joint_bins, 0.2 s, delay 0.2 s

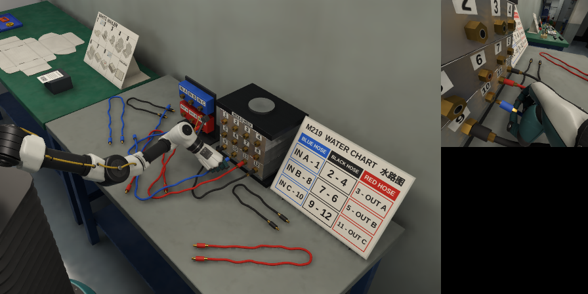R joints 30 43 47 -9 -71 125, 412 -761 884, 38 -35 -86, -67 -74 1, 0, tips 18 35 106, 19 55 108, 6 45 62, -10 43 56, -22 42 50. Torso joints 363. Base. Camera -837 -871 2010, 77 7 -64, 10 -99 1

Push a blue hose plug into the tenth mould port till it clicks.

130 127 125 127 129 128 0 129 129 128 128 128 128 128 128 128 128 128 128 128 128 128 128 128 128 128
